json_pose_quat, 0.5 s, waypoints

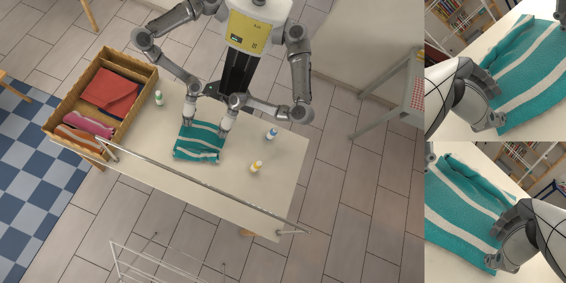R 545 -119 844, 4 1 -100, 98 17 4, 33, tips 14 26 134, 24 75 135, 7 75 135, -11 76 131. L 527 77 845, 4 0 -100, -100 0 -4, 32, tips 15 -27 134, 25 -75 135, 6 -76 135, -11 -76 131. Base. Camera 1134 121 2218, -35 -5 -93, -39 92 10
{"right": {"position": [0.545, -0.119, 0.844], "rotation": [0.012, 0.644, 0.765, 0.015], "gripper": 0.033, "thumb": [0.014, 0.026, 0.134], "index": [0.024, 0.075, 0.135], "middle": [0.007, 0.075, 0.135], "ring": [-0.011, 0.076, 0.131]}, "left": {"position": [0.527, 0.077, 0.845], "rotation": [0.015, -0.706, 0.708, -0.013], "gripper": 0.032, "thumb": [0.015, -0.027, 0.134], "index": [0.025, -0.075, 0.135], "middle": [0.006, -0.076, 0.135], "ring": [-0.011, -0.076, 0.131]}, "base": [0.000, 0.000, 0.000]}

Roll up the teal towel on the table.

{"right": {"position": [0.545, -0.119, 0.822], "gripper": 0.034, "index": [0.024, 0.076, 0.135]}, "left": {"position": [0.527, 0.077, 0.822], "rotation": [0.015, -0.707, 0.707, -0.012], "gripper": 0.033, "ring": [-0.011, -0.077, 0.131]}}
